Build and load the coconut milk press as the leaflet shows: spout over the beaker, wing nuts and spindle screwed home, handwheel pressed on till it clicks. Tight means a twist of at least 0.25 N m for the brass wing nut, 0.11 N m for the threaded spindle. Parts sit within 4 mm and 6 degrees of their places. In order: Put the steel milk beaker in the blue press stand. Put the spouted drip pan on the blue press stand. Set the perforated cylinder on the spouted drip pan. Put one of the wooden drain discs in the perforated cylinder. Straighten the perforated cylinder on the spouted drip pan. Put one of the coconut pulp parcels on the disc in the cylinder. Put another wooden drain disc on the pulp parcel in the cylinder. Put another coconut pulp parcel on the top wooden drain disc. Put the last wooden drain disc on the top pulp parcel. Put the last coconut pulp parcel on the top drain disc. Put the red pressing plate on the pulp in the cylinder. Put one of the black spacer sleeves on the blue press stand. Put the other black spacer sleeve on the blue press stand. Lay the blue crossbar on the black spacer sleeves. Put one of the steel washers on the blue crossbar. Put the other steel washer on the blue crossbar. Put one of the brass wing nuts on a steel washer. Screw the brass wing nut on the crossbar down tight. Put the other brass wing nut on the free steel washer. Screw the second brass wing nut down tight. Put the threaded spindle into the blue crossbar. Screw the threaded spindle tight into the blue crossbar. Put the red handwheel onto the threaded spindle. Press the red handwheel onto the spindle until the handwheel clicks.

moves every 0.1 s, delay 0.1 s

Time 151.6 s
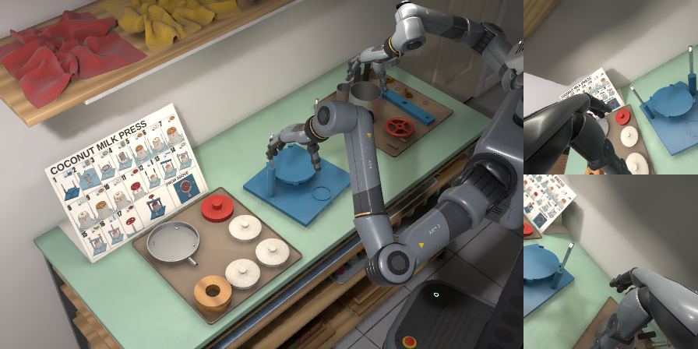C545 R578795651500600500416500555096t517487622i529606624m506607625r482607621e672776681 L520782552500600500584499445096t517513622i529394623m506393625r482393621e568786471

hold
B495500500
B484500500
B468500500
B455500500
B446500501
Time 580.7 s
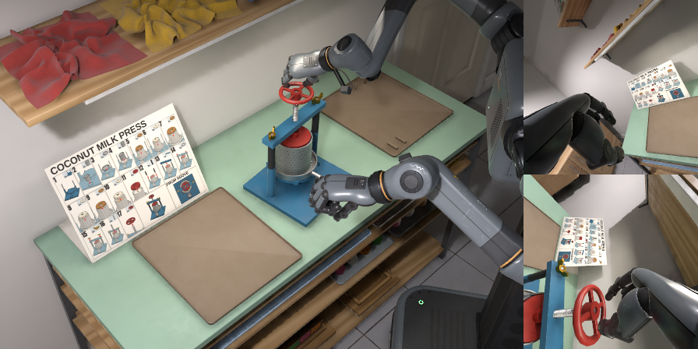C545 R522767612487584553401487496021t517521624i526572625m506544575r487540567e610701654 L532750479467594507592533480024t517482624i526426625m506456575r487460566e641751430

hold
R500507500
R500515500499500499500
R500517500
R500513500
R500507500
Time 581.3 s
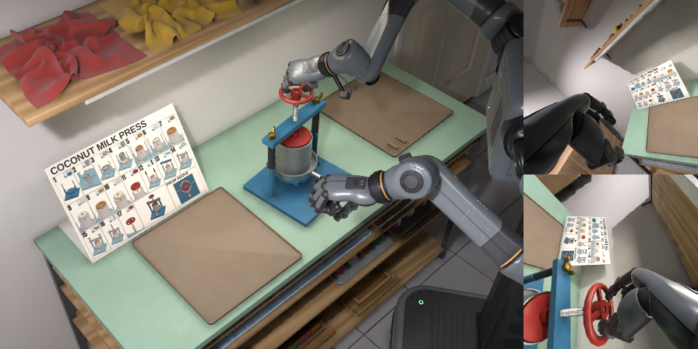C545 R522773612488585552401488496021t517521624i526572625m506544575r487540567e609704654 L532750479468594507592533480024t517482624i526426625m506456575r487460566e641751430

hold
hold
Rt500504500i500498500
R500500500t500506500i499496500
hold
Rt500500499i499496500
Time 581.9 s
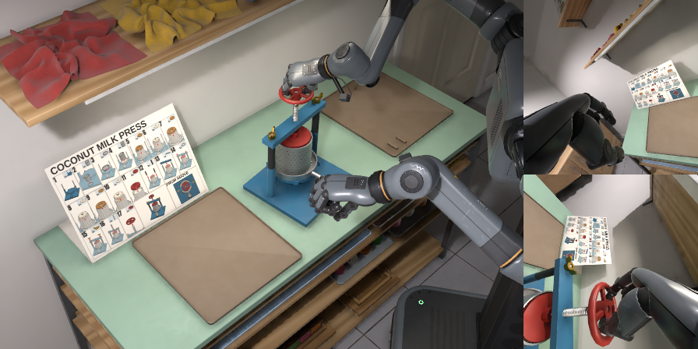C545 R522773611488585552401488496016t517524624i525569625m506544575r487540567e609704654 L532750479467594507592533480024t517482624i526426625m506456575r487460566e641751430

Rt500502500i500499500
R500500500t501512497i499490497m500500498r500500498
Rt502522494i498482494m500500497r500500497
Rt503528491i498476491
R500499500t504526492m500500497r500500497
R500497500m500500497r500500497
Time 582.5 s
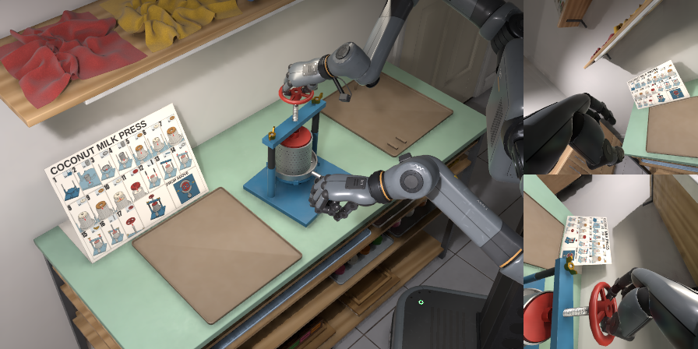C545 R522774611488585552401488496012t514527623i525566624m506544572r487540564e609704654 L532750479467594507592533480024t517482624i526426625m506456575r487460566e641751430

R500495500i498477491m500500497r500500497
Rt507525492m500500497r500500497
Rm500500497r500500497
Rt507523493i499480493m500500497
Rt506515496i499487496m500500497r500501497
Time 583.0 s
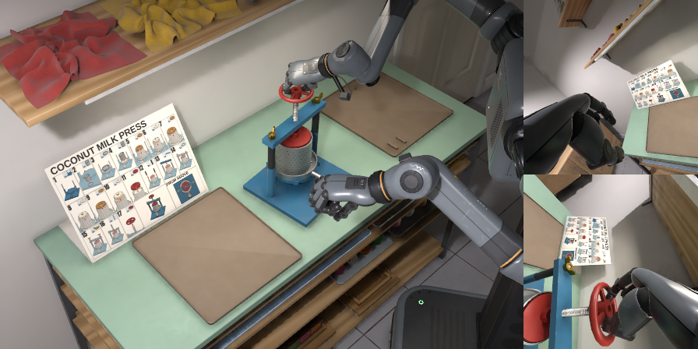C545 R522772611488585552401488496012t514526623i525566624m506544568r487540560e609704654 L532750479468594507592533480024t517482624i526426625m506456575r487460566e641751430

R500499500t505511498i499491498m500500497
R500495500
R500490500i499490497m500501498r500501499
R500488500t503514497i499488497
R500489500t503517496i499486496r500501499
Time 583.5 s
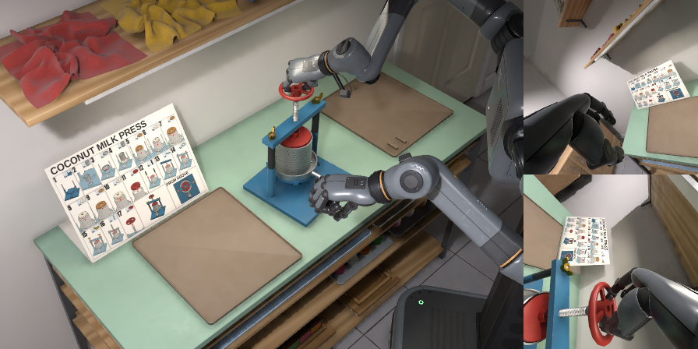C545 R522769612488585552401488496014t516525624i525567625m506545564r487542557e610703654 L532750479468594507592533480024t517482624i526426625m506456575r487460566e641751430

R501493499t504519495i499483495
Rt504521493i499480493
R500499500t504524493i498478492
Rt504526491i498476490
hold
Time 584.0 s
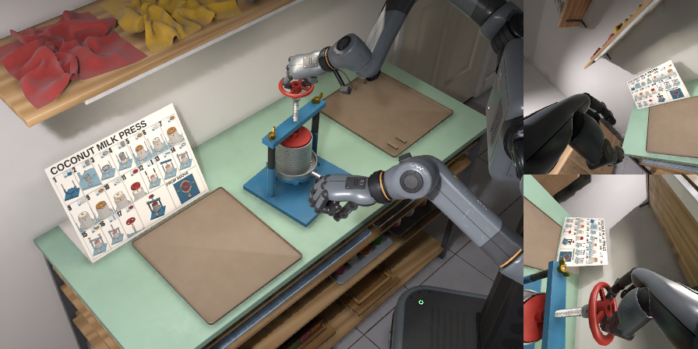C545 R522768612488585552401488496013t515527623i525567625m506545563r486543556e610702654 L532750479468594507592533480024t517482624i526426625m506456575r487460566e641751430

Rt506525492i498476491
Ri498477491
hold
hold
hold
R501501500498500502500e502499502
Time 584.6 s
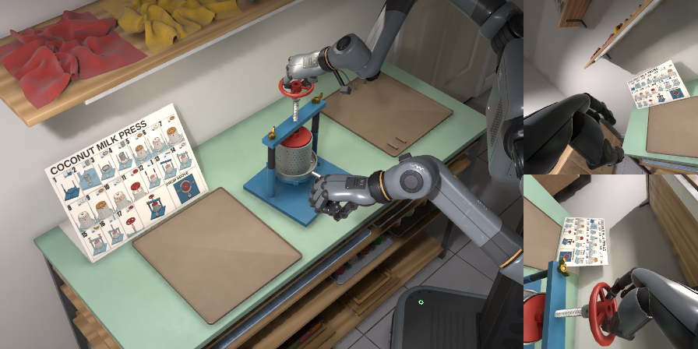C545 R522768611488585552401488496013t514527623i525566624m506545563r486543556e610702654 L532750479468594507592533480024t517482624i526426625m506456575r487460566e641751430

R502502500496501504500t508526491e504500505
R502503501497501503500
R501504501
R500506500
R500506500
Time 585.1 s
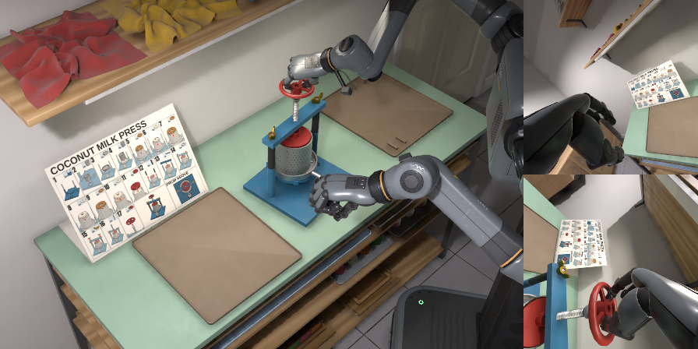C545 R523769612485586549401484497013t516527623i525566624m506545563r486543556e611703655 L532750479467594507592533480024t517482624i526426625m506456575r487460566e641750430

R500506500
R501507500
R501508500
R500508500
hold
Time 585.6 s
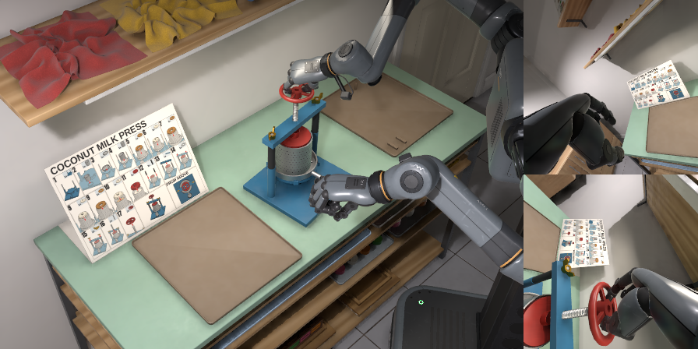C545 R523773612485586549401485497013t516527623i525566624m506545563r486543556e610705655 L532750479468594507592533480024t517482624i526426625m506456575r487460566e641750430

hold
hold
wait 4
R500506501t509535486i498467485
R499511502t509537484i497465483
R499514503i497465482
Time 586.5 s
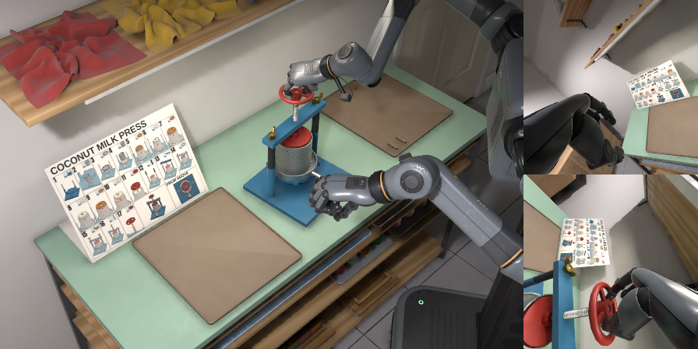C545 R523774611485586549401484497012t515527623i525566624m506545563r486543556e610705655 L532750479467594507592533480024t517482624i526426625m506456575r487460566e641750430

R499517504
R499519504t507536484i497465483
R498521505e498505500
R498520505e499503500
R498518505
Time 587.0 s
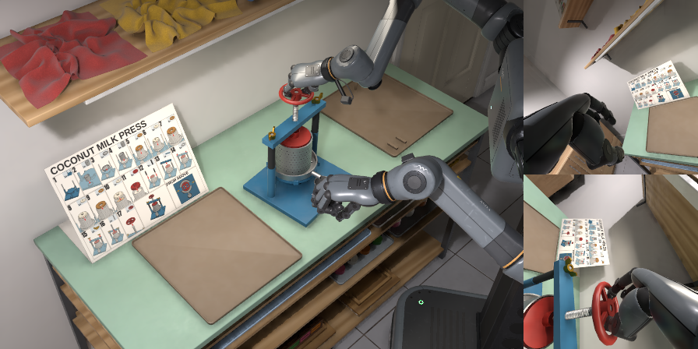C545 R523775611484586549402482498010t510529622i525566624m506545563r486543556e609707655 L533750478467594507592534480024t517482624i526426625m506456575r487460566e641750430

hold
hold
R498518506
R498520506
hold
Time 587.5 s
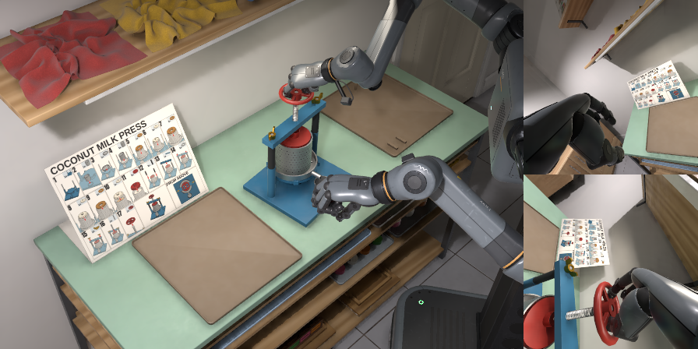C545 R523776611483585549402482498009t509530621i525566624m506545563r486543556e609706655 L533750478467594507592534481024t517482624i526426625m506456575r487460566e641750430

hold
hold
R498512505
R498506503
R498503502
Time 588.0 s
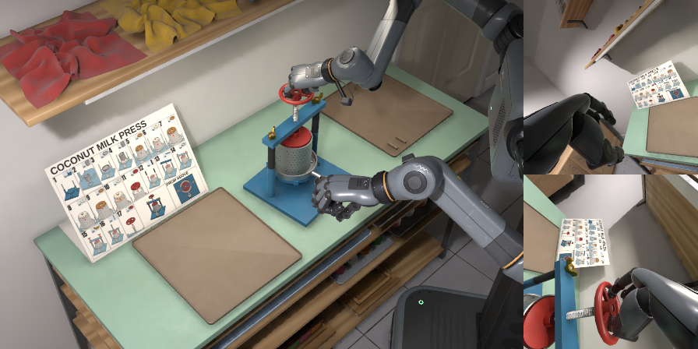C545 R523776611484586549402482498009t508530621i525567624m506545563r486543556e609706655 L533750478467594507592534481024t517482624i526426625m506456575r487460566e641751430

R499499502
R499496501
R500494500
R500494500
hold
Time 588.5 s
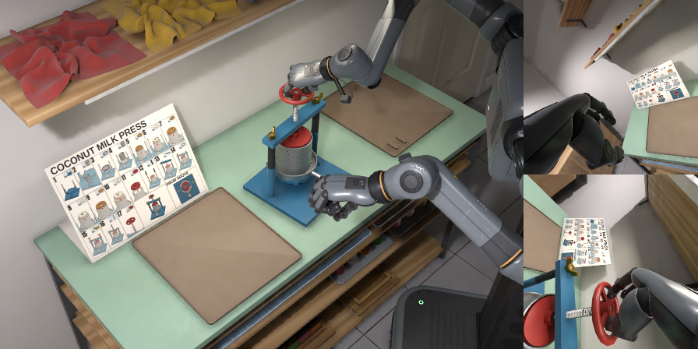C545 R523775611486586549401485498010t511529622i525566624m506545563r486543556e609705655 L531750479468594507592533480024t517482624i526426625m506456575r487460566e641751430

Rt509535485
hold
R500495500500500501500t508533486i497468484
R500498500500503501500t508529489i498471487
R499501501500507501500t507527491i498473489
R499501501500510500500t507525492i498475490
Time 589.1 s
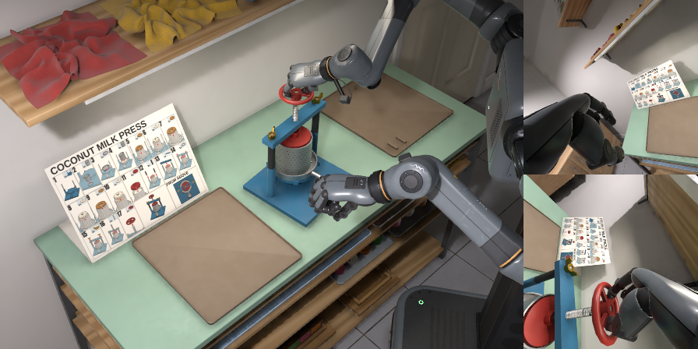C545 R523775611487586549401484502010t509529622i525566624m506545563r486543556e608706654 L532750479467594507592533480024t517482624i526426625m506456575r487460566e641750430

R499501501500512500500t508524493i498477491e490499487
R499501501500514500500t509523493i498478492
R500500501501513500500t510523493i499480492
R500500502501509500500t510522493
Ri499481493
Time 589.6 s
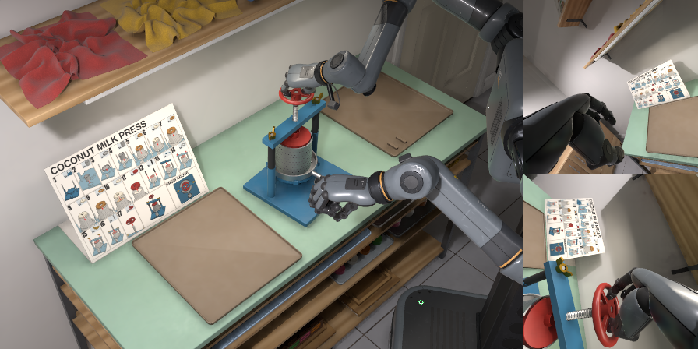C545 R522775611497586551404484521010t506528622i525564624m506545563r486543556e603706648 L532750479468594507592533481024t517482624i526426625m506456575r487460566e641750430

hold
L501499502
hold
R501500502500505499500
R500500502500509499500t511522494i499483494
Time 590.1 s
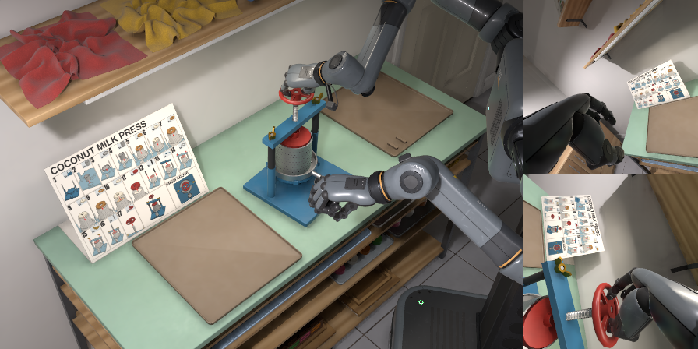C545 R522775611498586551404484523010t507528622i525565624m506545563r486543556e603706648 L532750479468594507592533481024t517482624i526426625m506456575r487460566e641750430

R500500502500510500500
R501500502501510500500
R501500502501508500500t513524494i498481494
R501500501 L501499500
hold
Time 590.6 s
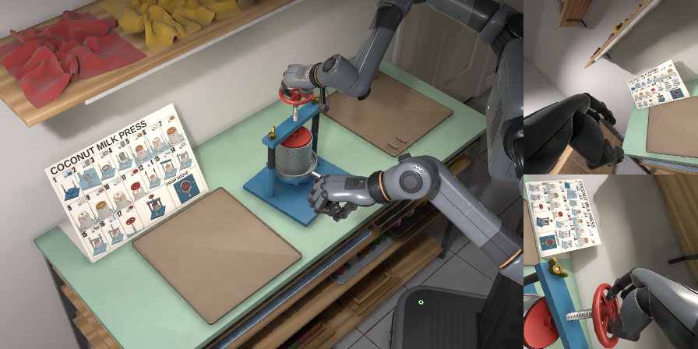C545 R522775611505586551407484534010t505528622i525564624m506545563r486543556e600708644 L531750479468594507592533480024t517482624i526426625m506456575r487460566e641750430

Rt514525493i498480493
R501500502500501500500
R501500502500498500500
R501501502501495499500t511519495i499484495
R501501501501496499500t503507499i500494499
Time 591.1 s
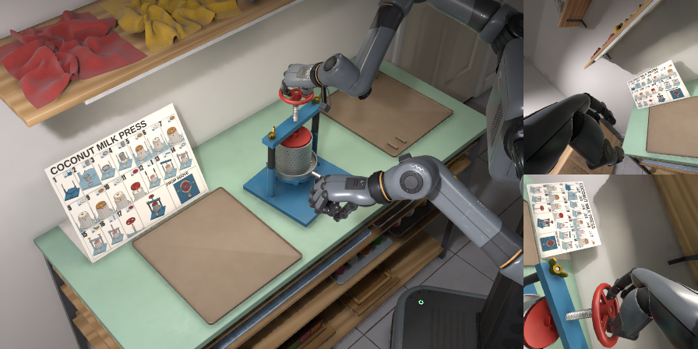C545 R522775611503586551406484532010t507528622i525565625m506545563r486543556e601707645 L532750479468594507592533480024t517482624i526426625m506456575r487460566e641750430

R501501501500499500500t498500500i500500499
Rt498499500i500501500
Rt499498500i500501500
Rt500498499i500502500
Rt502494500i500504500m500500502r500499502
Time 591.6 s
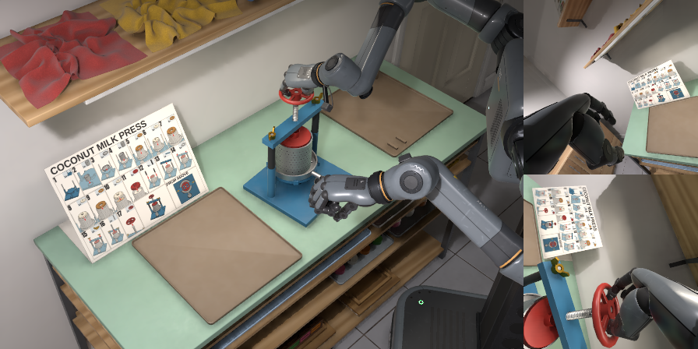C545 R522775611502586551406484529014t505526622i525567625m506545563r486543556e602707646 L532750479468594507592533480024t517482624i526426625m506456575r487460566e641750430

Rt508494501i501506500m500499505r500499505
Rt508497501i501506500m500498507r500497506
Rt510499501i501505500m500499508r500498506
R500501500t511499501i501505501m500500506r500499505
Rt511499501m500501504r500500504
